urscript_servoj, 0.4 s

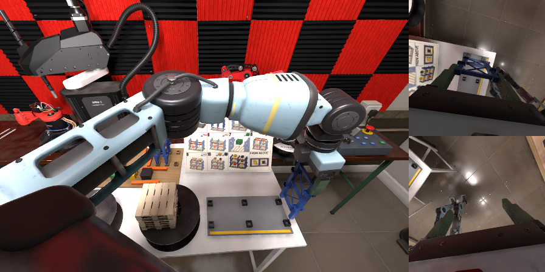R joints 110 87 -66 127 -77 107 -138, 338 -409 313, 0 -1 -100, 0 -100 1, 110. L joints 121 -3 -98 64 100 -78 4, 546 -89 230, 6 -12 -99, -88 -47 0, 87. Torso joints 433. Base. Head 27 40. Camera 175 38 603, 68 35 -64, 45 -89 0
servoj([1.9284, 1.5162, -1.1501, 2.2226, -1.3512, 1.8646, -2.4047]) # right
rq_move(0) # right
servoj([2.1151, -0.0507, -1.7186, 1.1251, 1.7498, -1.3553, 0.0785]) # left
rq_move(53) # left
set_torso([0.433])
set_base([0.000, 0.000, 0.0000])
set_head([0.4699, 0.6988])

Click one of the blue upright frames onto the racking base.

servoj([2.0703, -0.0552, -1.7343, 1.1201, 1.7148, -1.3214, 0.0799]) # left
rq_move(76) # left
set_base([0.000, 0.000, -0.0001])
